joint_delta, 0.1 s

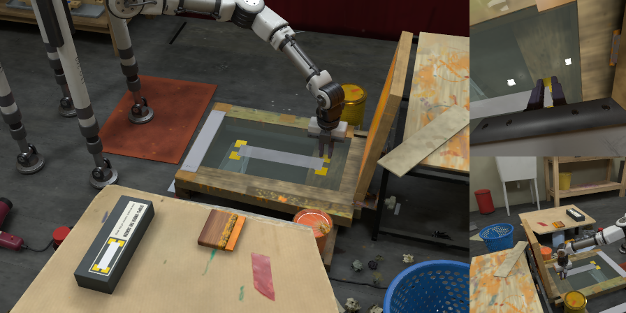R joints -31 76 112 64 -86 -64 57, 833 -13 114, 0 0 -100, 100 -6 0, 15. Torso joints 115. Base. Camera 958 -1358 1359, -22 70 -68, 97 25 -5

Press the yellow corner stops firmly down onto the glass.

R507509493519504490475500 B500500500
